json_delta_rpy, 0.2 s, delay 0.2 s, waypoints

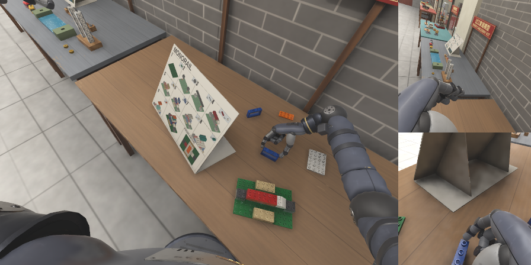R 528 -180 49, -46 18 -87, 37 93 0, 38, tips 15 11 125, 16 84 126, 6 43 73, -10 41 65, -21 39 59. L 419 368 560, 73 -39 -56, -52 -85 -8, 96, tips 15 12 123, 21 -106 124, 4 -106 125, -13 -107 122, -28 -104 102. Base. Head 13 55. Camera 119 16 680, 55 12 -82, 22 -98 0

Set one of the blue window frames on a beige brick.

{"right": {"position": {"x": -1.3, "y": 0.9, "z": -26.3}, "rotation": {"roll": 0.0, "pitch": 0.1, "yaw": 0.0}, "grip": 0.22, "thumb": {"thumb_x": 1.1, "thumb_y": 18.2, "thumb_z": -2.3}, "index": {"index_x": 1.5, "index_y": -18.2, "index_z": -2.2}, "middle": {"middle_x": 0.3, "middle_y": 0.0, "middle_z": -1.6}, "ring": {"ring_x": 0.0, "ring_y": -0.2, "ring_z": -1.7}, "little": {"little_x": -0.3, "little_y": -0.1, "little_z": -1.7}}, "left": {"position": {"x": 0.8, "y": -0.2, "z": 0.0}}}
